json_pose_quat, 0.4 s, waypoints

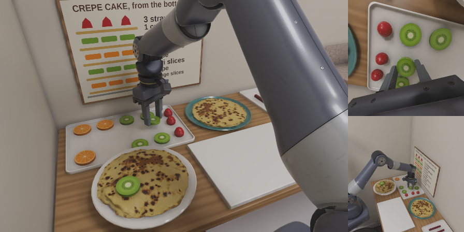R 616 -89 43, 0 0 -100, -19 98 0, 43. Base. Camera 107 256 437, 64 -55 -53, -65 -76 -1
{"arm": {"position": [0.616, -0.089, 0.043], "rotation": [0.002, 0.093, -0.996, 0.000], "gripper": 0.043}, "base": [0.000, 0.000, 0.000]}

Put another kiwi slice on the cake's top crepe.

{"arm": {"position": [0.617, -0.089, 0.060], "gripper": 0.042}}
